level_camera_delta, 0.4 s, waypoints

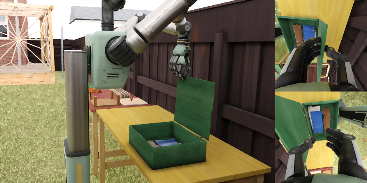R 232 142 1417, -8 100 -2, -94 -8 -32, 28, tips 0 -24 145, 23 22 146, 0 22 146, -23 22 146. L 295 205 1660, 0 100 1, 94 -1 33, 4, tips 0 14 144, 23 -8 146, 0 -8 146, -23 -8 146. Base. Camera 634, 0 18 98, 100 -1 0

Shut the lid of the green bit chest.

R499500500500500500499t500501499i500500500m500499500r500500500 L459500486498500506496t500484492i500510495m500509496r500509496 B500500500
